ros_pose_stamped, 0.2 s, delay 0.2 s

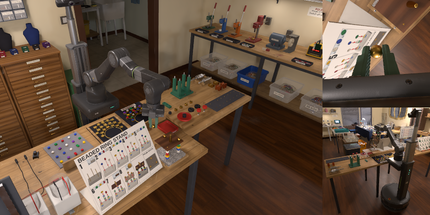R 773 -26 274, -1 0 -100, 72 69 0, 19. Base. Camera 1551 -652 1065, -62 54 -56, 65 76 1
pose: {position: {x: 0.7733, y: -0.0260, z: 0.2736}, orientation: {x: -0.394, y: -0.919, z: 0.001, w: 0.002}}
gripper: {position: 0.0191}
base: {forward: 0.0000, left: 0.0000, turn_left: 0.000}

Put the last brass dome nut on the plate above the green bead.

pose: {position: {x: 0.8163, y: 0.0258, z: 0.1888}, orientation: {x: -0.129, y: -0.992, z: 0.000, w: 0.001}}
gripper: {position: 0.0131}
